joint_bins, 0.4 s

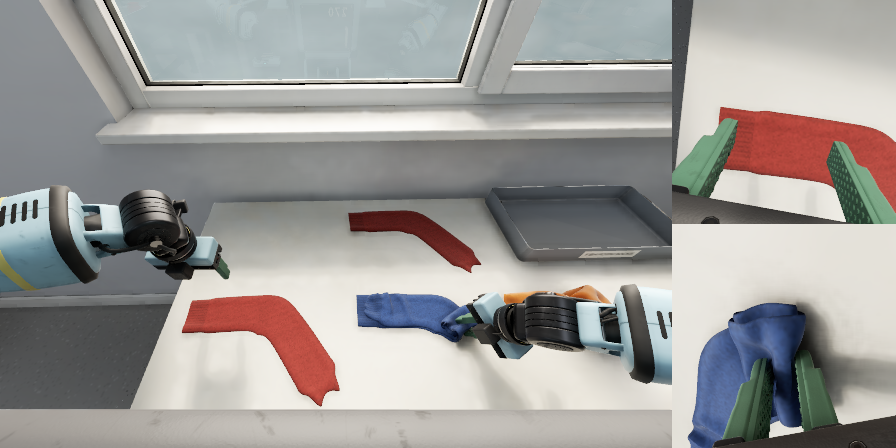R joints 93 68 -119 121 40 -40 -44, 388 -292 781, 33 20 -92, -79 -48 -39, 19. L joints 99 57 -99 113 -111 72 -120, 463 280 879, 17 0 -99, 0 -100 0, 70. Torso joints 464. Base. Head 0 48. Camera 155 0 1380, 67 0 -74, 0 -100 0

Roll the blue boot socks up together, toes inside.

120 132 132 129 109 137 139 41 128 128 128 128 128 128 128 163 128 128 128 128 128 128
